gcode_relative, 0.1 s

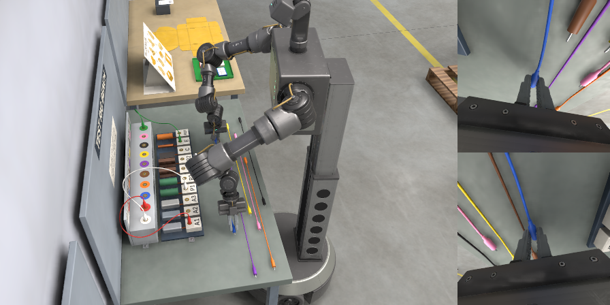R 386 -252 34, 4 -26 -96, 99 15 0, 12. L 296 322 38, -7 41 -91, -99 -17 0, 12. Base. Camera 290 1429 1494, 1 -73 -68, -100 0 -2

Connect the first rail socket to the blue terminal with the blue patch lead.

T1 G91 G1 X0.3 Y5.5 Z17.0 A3.9 B0.2 C-2.2 S0.2
T2 G91 G1 X4.5 Y-5.9 Z21.9 A-3.7 B-0.8 C2.5 S0.2
